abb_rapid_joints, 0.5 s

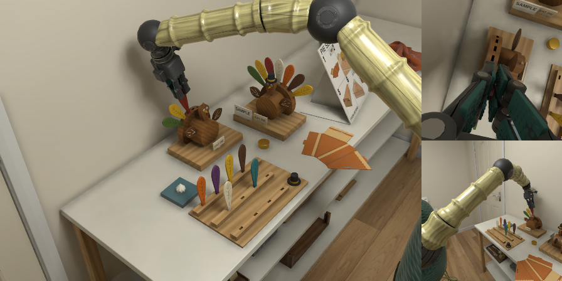R joints 128 11 22 58 -44 -84 117, 941 -306 230, -7 -36 -93, -98 19 0, 4. Torso joints 463. Base. Camera 201 707 966, 43 -68 -60, -86 -51 -4
MoveAbsJ [128.2,11.1,21.6,58.4,-44.4,-84.0,116.9], vmax, fine, tool0;
g_MoveTo 4.2;
Set_torso [463.0];
Set_base [0.0,0.0,0.0];

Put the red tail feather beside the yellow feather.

MoveAbsJ [127.9,11.4,21.2,59.2,-44.5,-82.9,117.2], vmax, fine, tool0;
g_MoveTo 0.0;
Set_base [0.1,0.0,0.0];
